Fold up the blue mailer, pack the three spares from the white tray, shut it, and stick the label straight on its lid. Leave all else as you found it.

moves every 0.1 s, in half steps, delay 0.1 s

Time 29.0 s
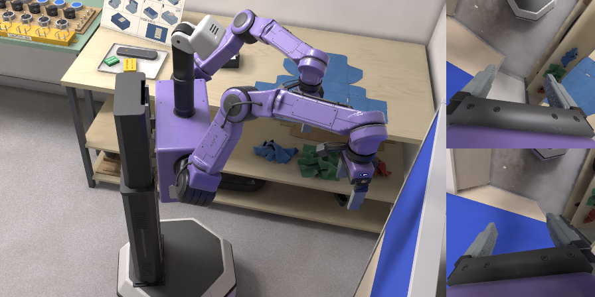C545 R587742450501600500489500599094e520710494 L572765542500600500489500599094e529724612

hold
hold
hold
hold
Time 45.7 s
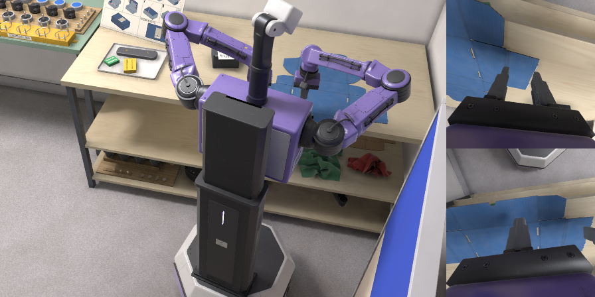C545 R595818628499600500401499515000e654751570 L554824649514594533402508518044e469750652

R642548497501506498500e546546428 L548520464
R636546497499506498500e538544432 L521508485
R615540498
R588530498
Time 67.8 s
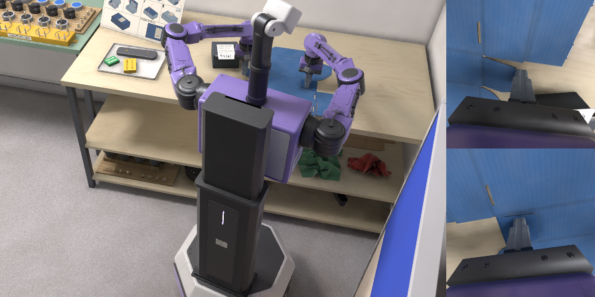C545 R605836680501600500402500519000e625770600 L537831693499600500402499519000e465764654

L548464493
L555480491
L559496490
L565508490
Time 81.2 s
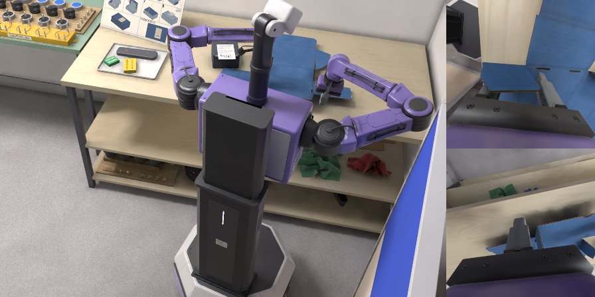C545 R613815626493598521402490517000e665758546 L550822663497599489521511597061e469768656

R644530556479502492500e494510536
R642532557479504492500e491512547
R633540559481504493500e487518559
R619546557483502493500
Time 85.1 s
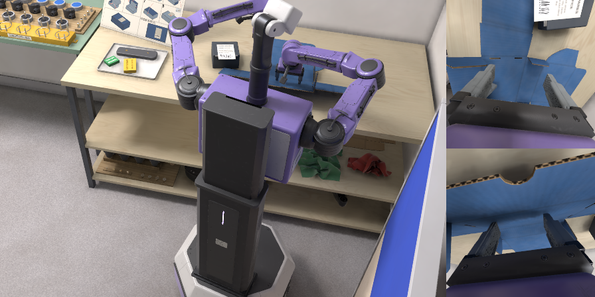C545 R582823669509591541402500521084e636754590 L549796691502599513519487597094e471759655

R499552487
R499544489
R500536494
R499530496
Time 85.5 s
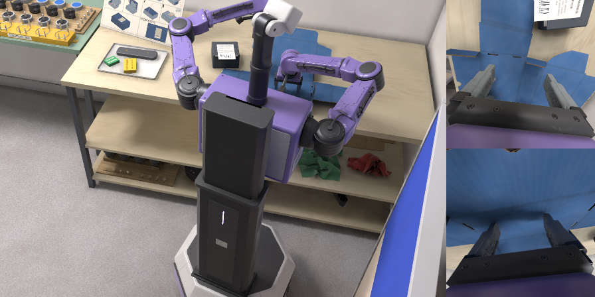C545 R582831667509591541402500521084e636756591 L549796691502599513519487597094e471759655

R499520498
R501514498
R500512500e504512501 L500500500
R500514500
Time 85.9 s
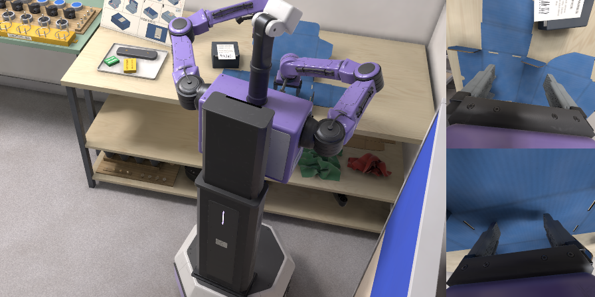C545 R581835667509591541402500521084e636758591 L549796692502599513519487597094e471759655

R500514500
R502514501
R500512500
R501516498
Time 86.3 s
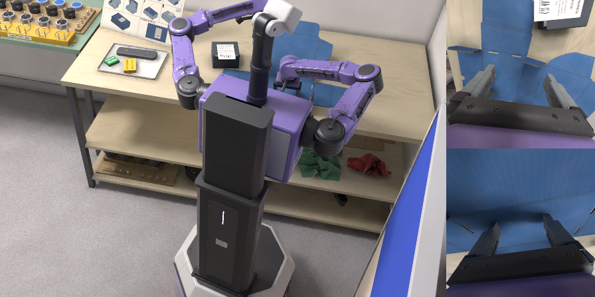C545 R581836667509591541402500521083e636759592 L549796691502599513519487597094e471758655

R503516490
R501516482
R502516471498498499500
R500516463 L502500501
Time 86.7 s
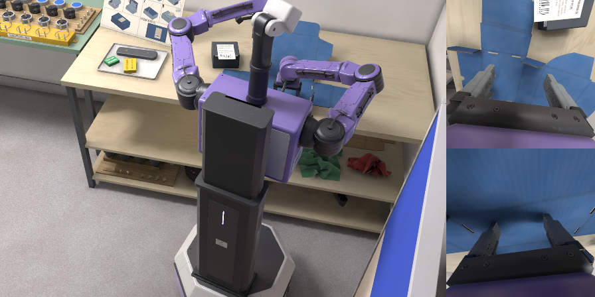C545 R581836666509590542402500521083e637759591 L549797692502599513519487597094e471759655

R501516459 L504506499
R501516459e516502488 L508514500
R501516461 L515526498
R501516461 L521534498
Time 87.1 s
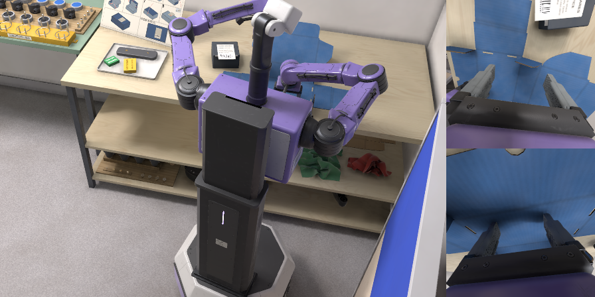C545 R581836660509590543402500520084e639757589 L549798691502599513519487597094e471759655

R501516461 L526540495e517522507
R501516459496498501500 L524540496
R503516461 L520534497
R503516468 L515522498
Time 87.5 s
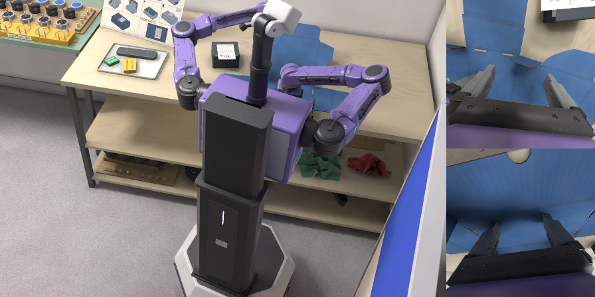C545 R581836654509590543402500519083e641757587 L553805691502599512519487597094e474762656

R501516475 L509512498
L506506500
hold
hold
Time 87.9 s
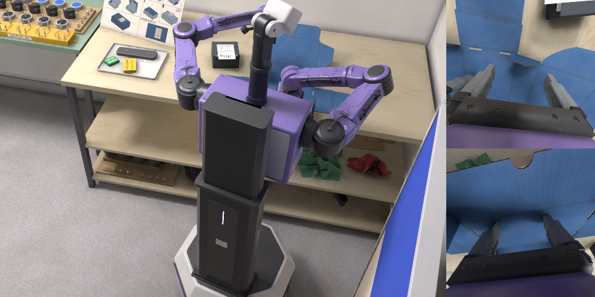C545 R582836651508590543402500519083e643756586 L555807690502599513519487597094e475764656

hold
R501512490 L499504502
R500508485 L498508501
R500508477 L498512501
R500508471 L498514501
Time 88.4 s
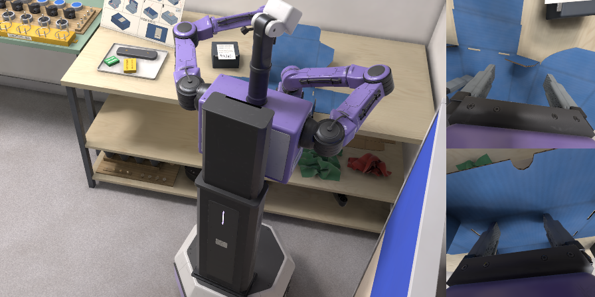C545 R582836650508590543402500519083e643755585 L555808691502599513519487597094e475764656

R499508468 L496516501
R498508472e507504496 L496516501
R499512481 L496514501502500501500
R499516489 L498512501
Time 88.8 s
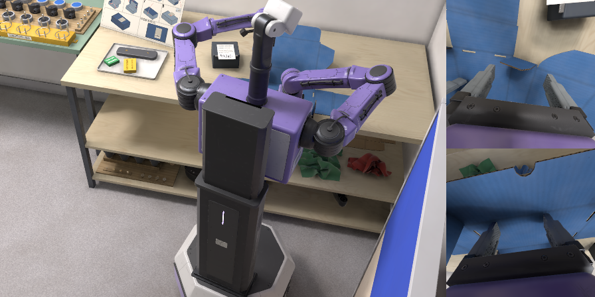C545 R581836646508590543402500519084e644754584 L554811691502599513519487597094e474765656

hold
R500516494 L500504500
hold
hold
hold
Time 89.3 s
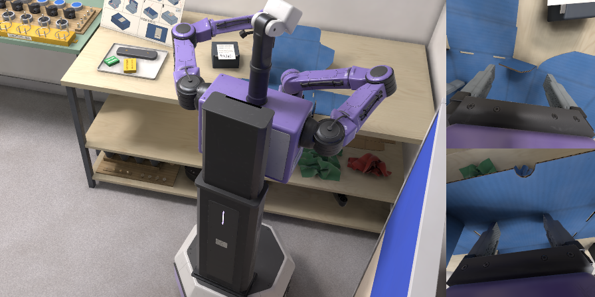C545 R581836646508590543402500519083e644755584 L554812691502599514519486597094e473765656

L500518500496500499500e503518503
L501536498494500500500
L499550496
L500546492
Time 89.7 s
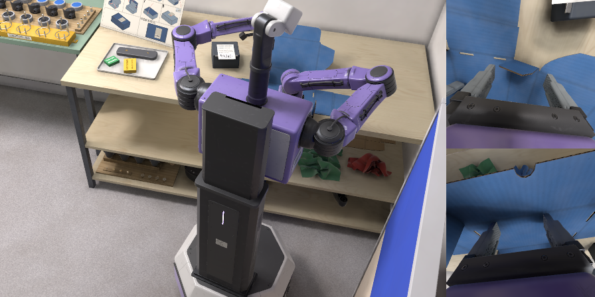C545 R581836646508590543402500519083e644755584 L553816690502599511519489598094e473768657

L497534480498500501500
L496518472496500501500
L495500465494496500500
L498486462489490501500
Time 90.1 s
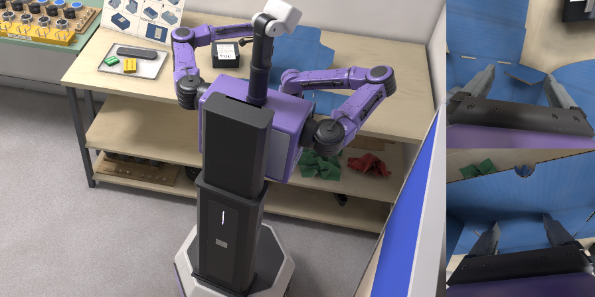C545 R581836646508590543402500519083e644755584 L553821687502600509518491598094e472770657

L501482461487480501500
L505486462487472502493e504486499
L507492462489466501500e504488499
L507498462491464502492e506488500
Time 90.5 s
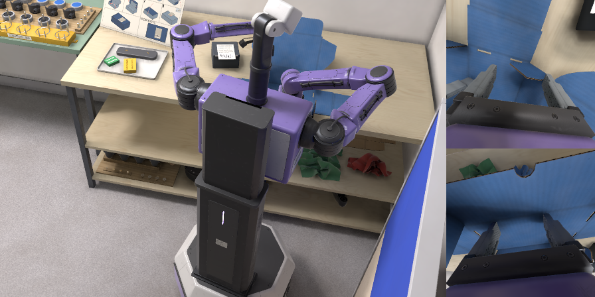C545 R581836646508590543402500519083e644755584 L553818680501600503506497600087e472767656

L506502464494466500500e501488498
L504506464496468501495e494494498
L503510468498470499500e496494499
L503512470498472499500e496494499
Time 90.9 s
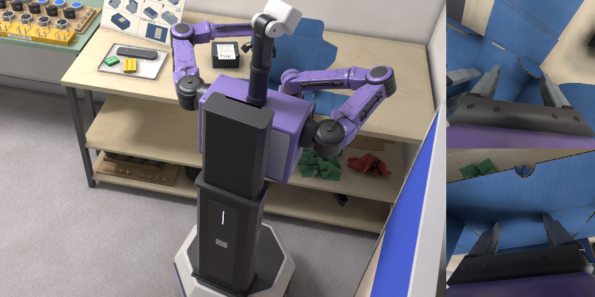C545 R581836646508590543402500519083e644755584 L554818673500600501485499599076e472765656

L501514473498478499500e496496499
L500516477498484499500e498500499
L502518484498490499500e500502500
L500518492e502506501
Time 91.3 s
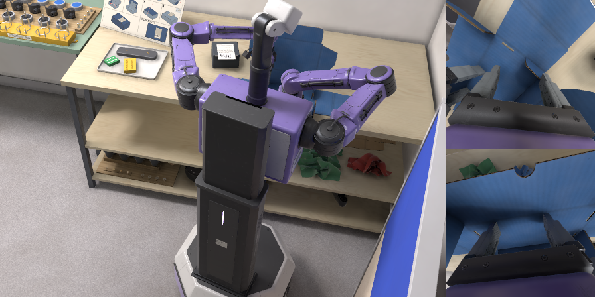C545 R581836646508590543402500519083e644755584 L554820669500600501472499596076e471764656

L501516498e502506501
Le498512501
hold
hold
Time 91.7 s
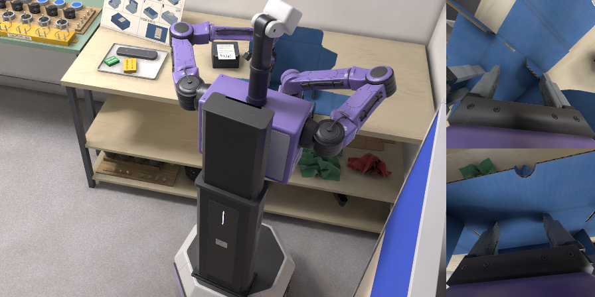C545 R581836646508590543402500519083e644755584 L554820668500600502470498595076e471764656

hold
R501494496
R499474496
R491460481499498504500
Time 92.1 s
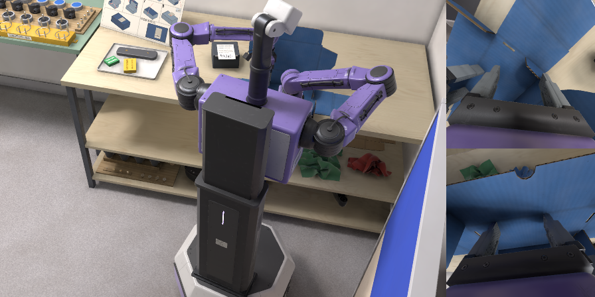C545 R581835645508590542402500519084e644754583 L554820668500600502470498595076e471764656

R475458457500496508460e513476477
R442472427502492515460e511486482
R409486410500490521460e496492501
R379510415499488525460e470506531
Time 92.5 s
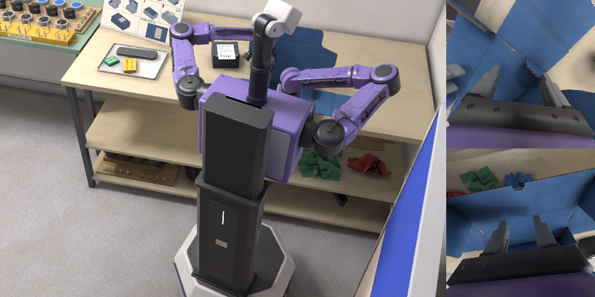C545 R572829634499590543401492515040e646750580 L554820668500600502470498595076e471764656

R366528430497488526460e452520553
R376538454495490524500e446534559
R401534469496492520500e455536549
R440522485
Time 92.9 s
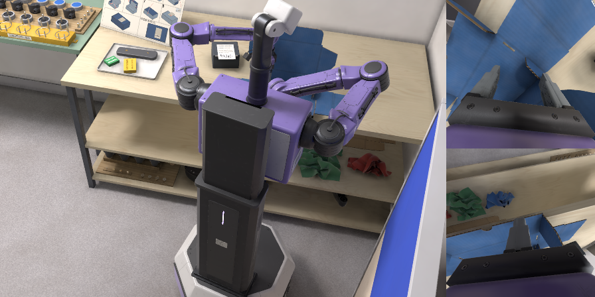C545 R551834624485590541403479510000e637754590 L554820668500600502470498595076e471764656

R473512494498498508500
hold
R499502502
hold
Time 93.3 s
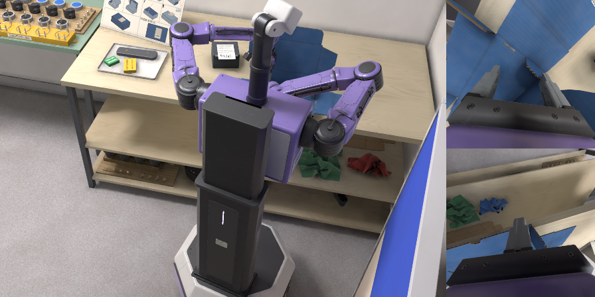C545 R547835623481590540403476509000e635756591 L554820668500600502470498595076e471764656

hold
hold
R501502502
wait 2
R502524507509500496500
R503544511518500495500
R504554514
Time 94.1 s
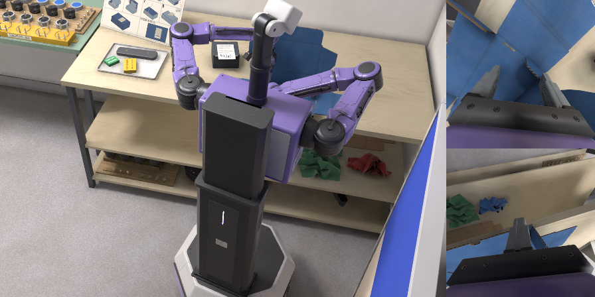C545 R548837624482589543403477508000e635757592 L554820668500600502470498595076e471764656

R504542514508500500500
R504516516
R503490518502500501500
R501470517e509486492
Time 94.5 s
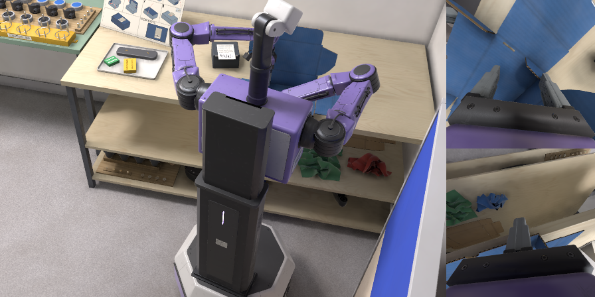C545 R548843626483586548403477507000e634761594 L554820668500600502470498595076e471764656

R502462513
R502456515
R504452522
R506450531
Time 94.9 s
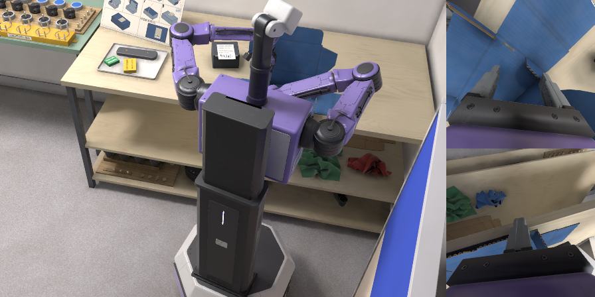C545 R549837628483586548403477507000e635758592 L554820668500600503470498595077e471764656

R507450540
R509454548
R510460553e507492491
R514468554 L498512499487500502500
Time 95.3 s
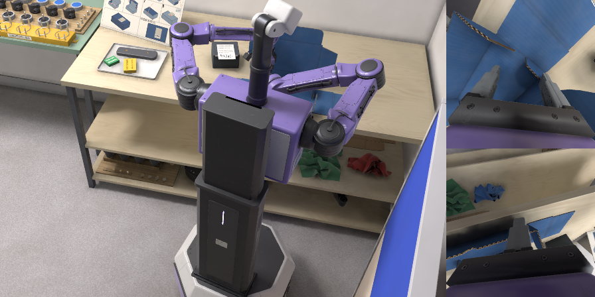C545 R550828633483586548403477507000e636753590 L554820668500600503470498595076e471764656

R516478552 L498510499480500503500
R516486552 L498508499476500504500
R513492549 L498508499476506504500
R506496537 L490510497479528500500
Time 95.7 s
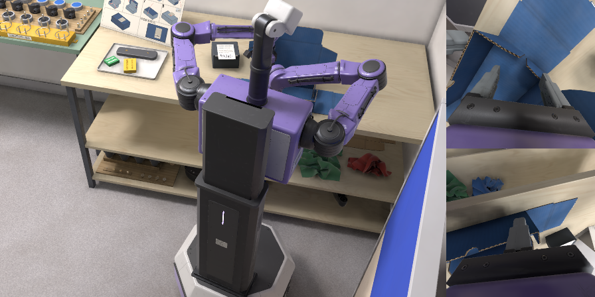C545 R552824643483586548403477507000e637752589 L554820668498600493471506595076e473764656

L485510496485554496500
R502500509 L478512496490572493500e481532501
L480516496496574493500
L486522498508554494500
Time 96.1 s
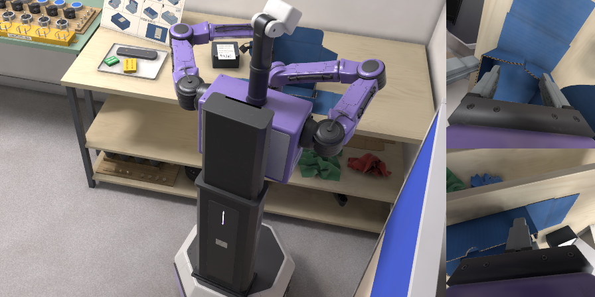C545 R552824645483586548403477507000e637753589 L551819668498599490501510600076e471766656

R504500501500500500500 L495524496518528495500
R513492483496500499500e512498489 L501524498516510496500
R529484463494500498500e527488472 L502518499504504499495
R560476444488502497500e550482448
